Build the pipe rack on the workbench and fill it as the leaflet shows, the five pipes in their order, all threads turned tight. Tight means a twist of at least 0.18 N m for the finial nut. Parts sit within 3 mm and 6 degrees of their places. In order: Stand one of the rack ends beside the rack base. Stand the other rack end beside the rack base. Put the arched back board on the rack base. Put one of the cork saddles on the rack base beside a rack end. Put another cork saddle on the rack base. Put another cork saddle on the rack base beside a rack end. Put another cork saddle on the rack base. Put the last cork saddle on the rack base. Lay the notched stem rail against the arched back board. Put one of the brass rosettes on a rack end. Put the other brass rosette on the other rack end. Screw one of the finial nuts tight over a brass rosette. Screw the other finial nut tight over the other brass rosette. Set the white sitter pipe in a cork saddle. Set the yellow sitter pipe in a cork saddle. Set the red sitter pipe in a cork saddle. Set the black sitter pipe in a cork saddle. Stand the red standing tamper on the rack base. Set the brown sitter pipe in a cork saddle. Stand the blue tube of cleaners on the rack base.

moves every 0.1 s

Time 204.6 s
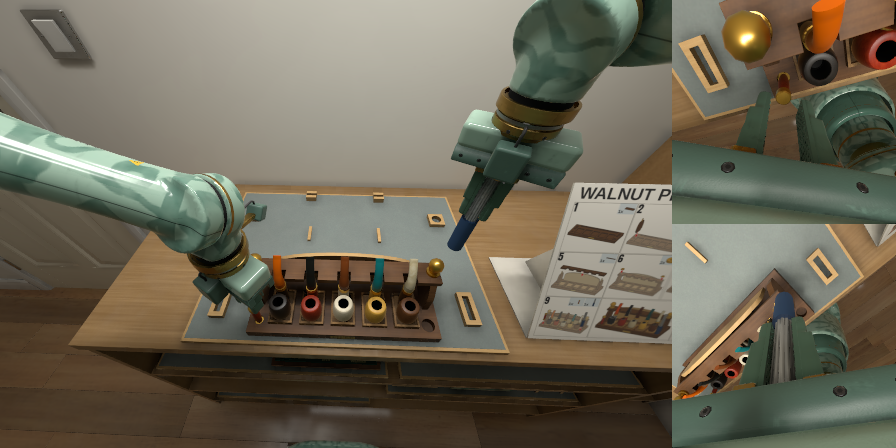C547 R546559308500600501584500446016e606496270 L460597293499600499584500446026e395511289

R482506449
R485517458
R490534470
R494546483
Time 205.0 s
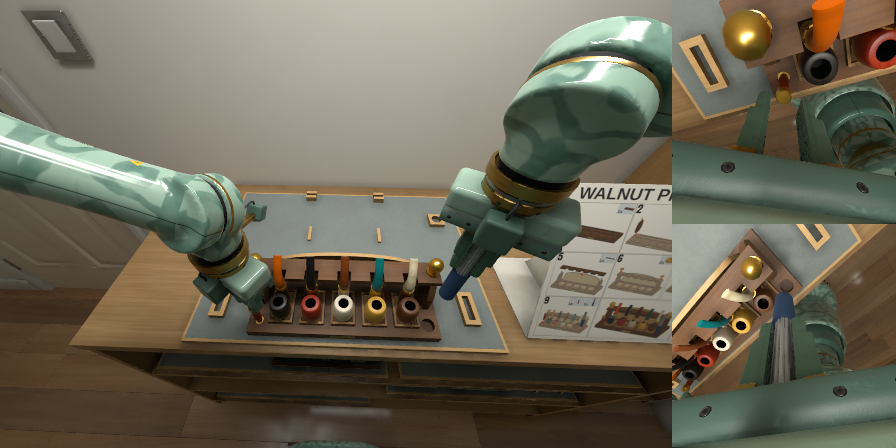C547 R541570292501600500584499446016e607497269 L460597293499600499584500446026e395511289

R498552493
R499549498e496520517
R500541498
R500527499
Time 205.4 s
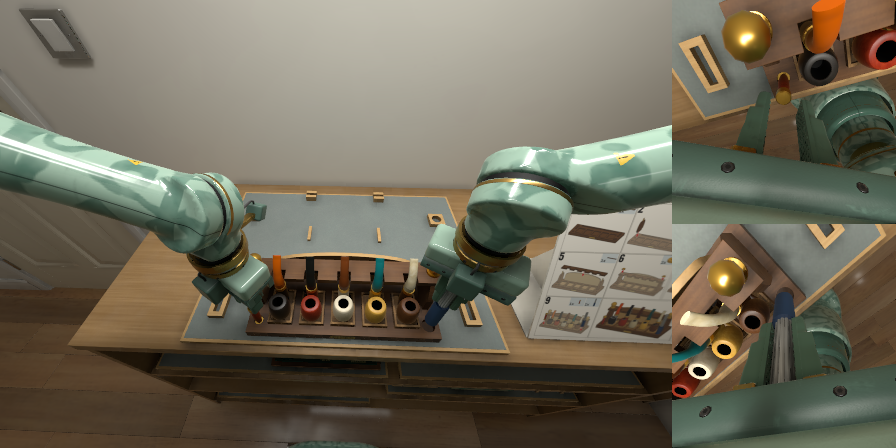C547 R541590291500600499584499446016e606506277 L460596293499600499584500446026e395511289

R500511499
hold
hold
hold
R501501500500499500500
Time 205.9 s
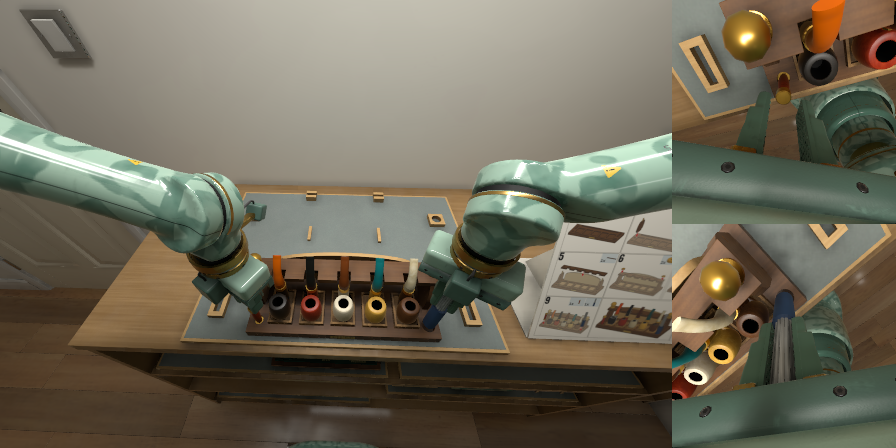C547 R540591291500600500584500446016e605507278 L460596293499600499584500446026e395511289

R501503499
R500505499
R500506499
R500507499
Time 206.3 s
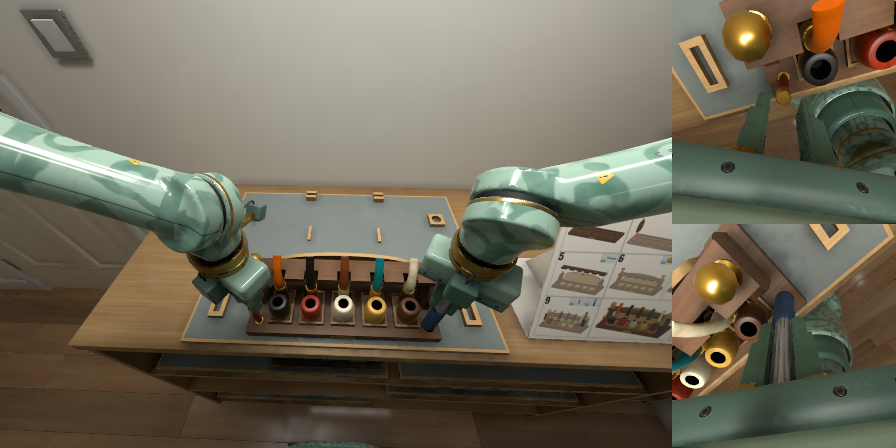C547 R541594291500600499585500447016e605509279 L460596293499600499584500446026e395511289

R500507499
R500507500
R500506500
R500505500
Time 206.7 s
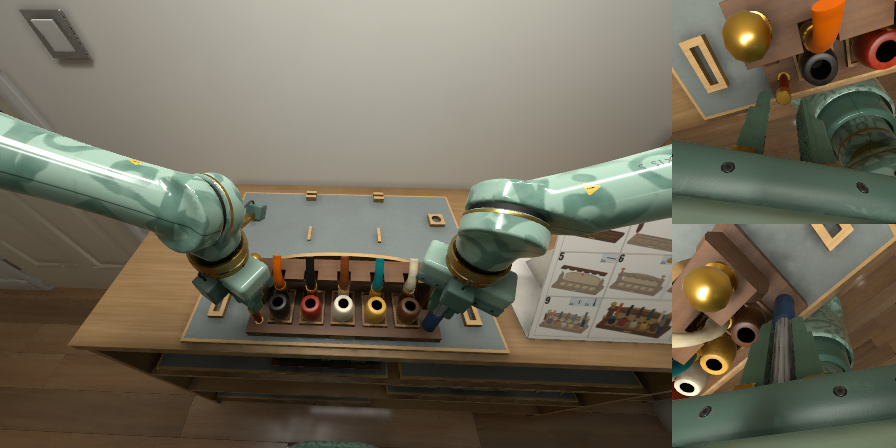C547 R541597291500600499585500447016e605510280 L460596293499600499584500446026e395511289

R500504499
hold
hold
R500502500500500501540 L500500500500500500540
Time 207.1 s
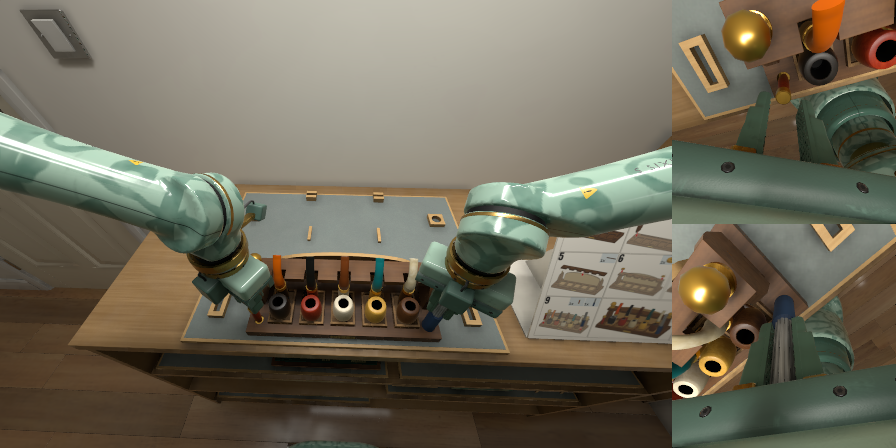C547 R541597291500600500585500447016e605511280 L460597293499600499584500446026e395511289

R500502500500500501540 L500500500500500500540
R500502500500500500540 L500500500500500500540
R500500499500500500526 L499499500500500500532
L499499499
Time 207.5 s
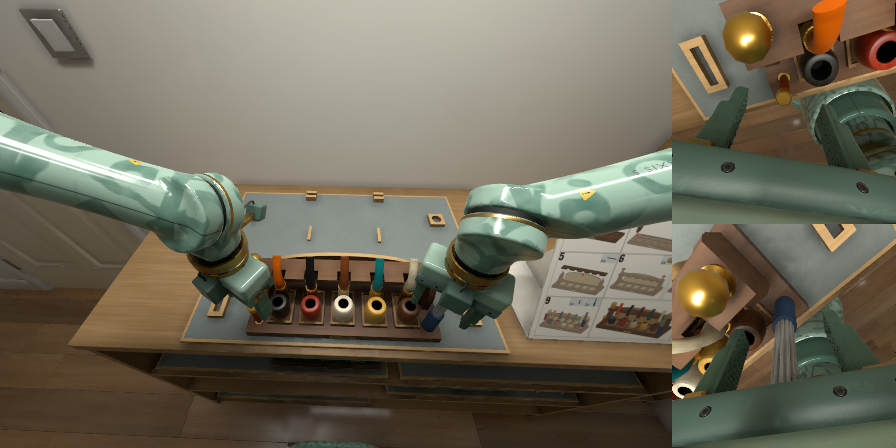C547 R541598291500600499585500447074e605511280 L460597293499600499584500446066e394511289

hold
hold
hold
R500498500 L499498500
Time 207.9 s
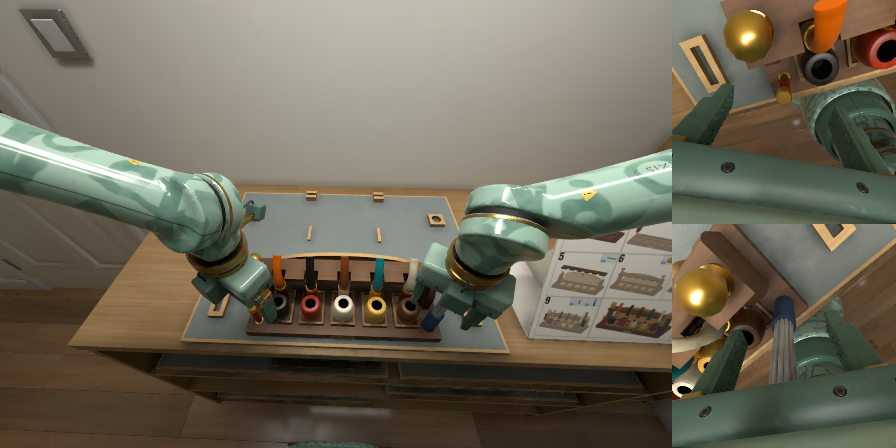C547 R541598291499600500585500447074e605511280 L460596293499600499584500446090e394511289

R500489500 L494488503
R500477500 L488476507
R499463499 L482466511
R501454500 L478460513
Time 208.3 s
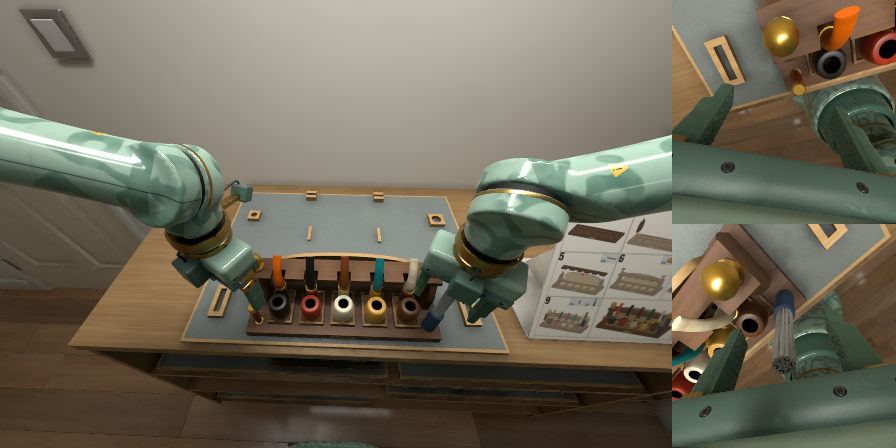C547 R541588291499600500585501447074e607506276 L455587296499600499584500446090e389507283

R509452504 L476458513
R519456509 L475461514
R530465514 L476471514
R537475517500500499500 L479483512
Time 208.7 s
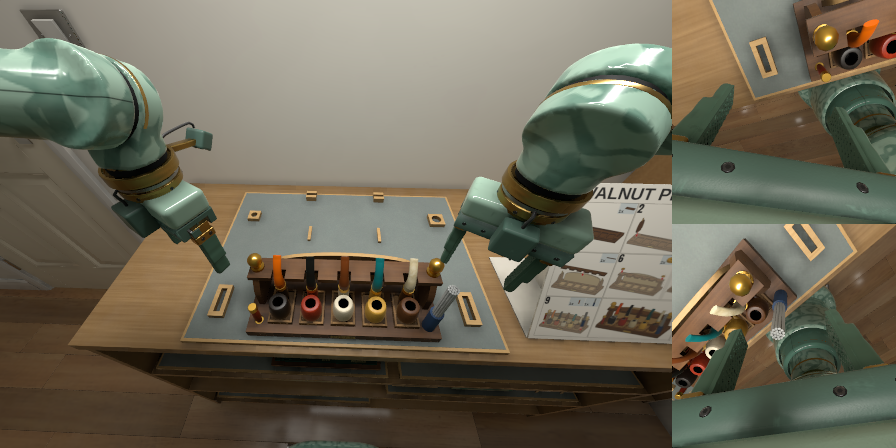C547 R546571294499600500585501447074e613500265 L445572302500600499584500446090e380503272

R535491517 L487492508
R529504514
R518506508
hold
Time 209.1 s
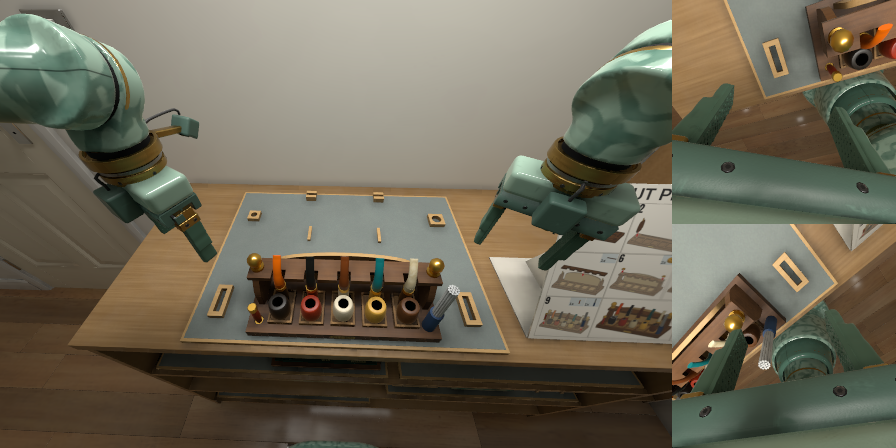C547 R560568300499600500585501447074e619503259 L441569305499600499584500446090e379503270

L499499499
hold
R500500500
hold
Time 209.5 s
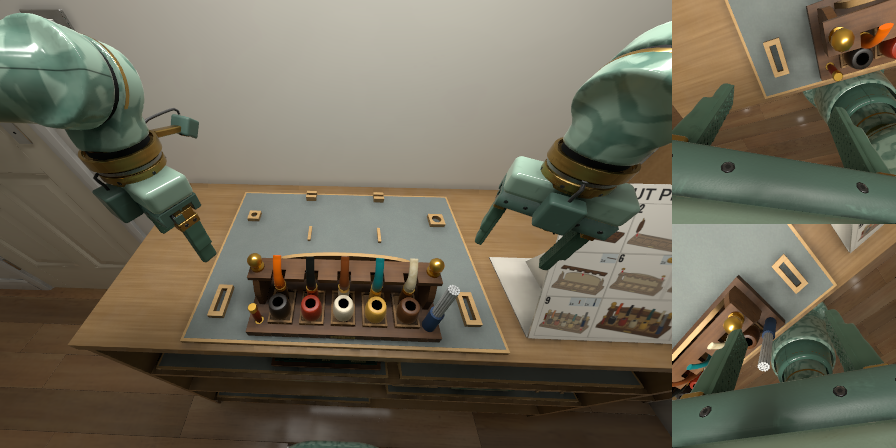C547 R560568300500600500585500447074e619503259 L441569305499600499584500446090e379503270

hold
hold
hold
hold
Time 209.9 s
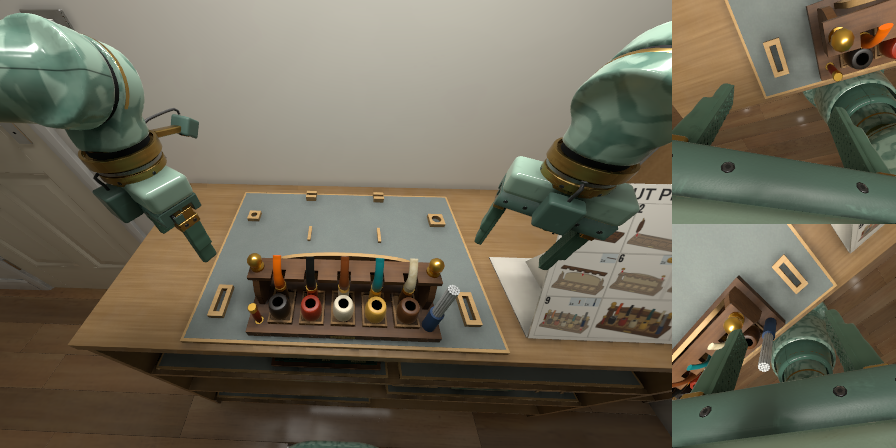C547 R560568301500600500585500447074e619503259 L441569305499600499584500446090e379503270

hold
hold
hold
hold
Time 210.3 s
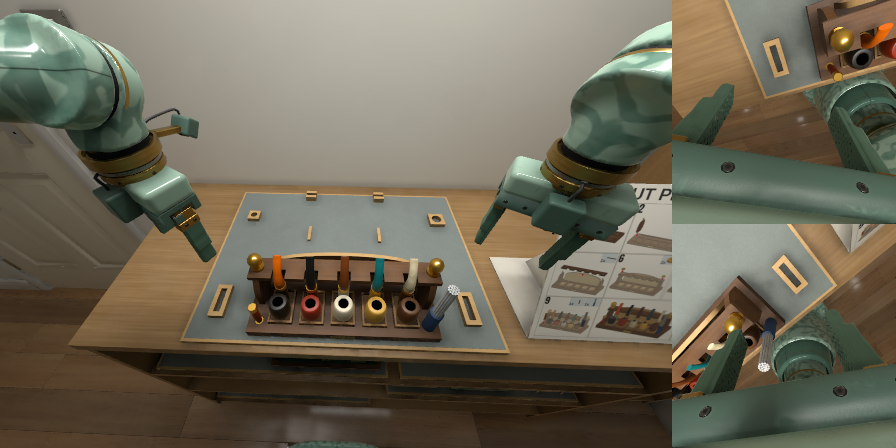C547 R560568301500600500585500447074e619503259 L441569305499600499584500446090e379503270

done
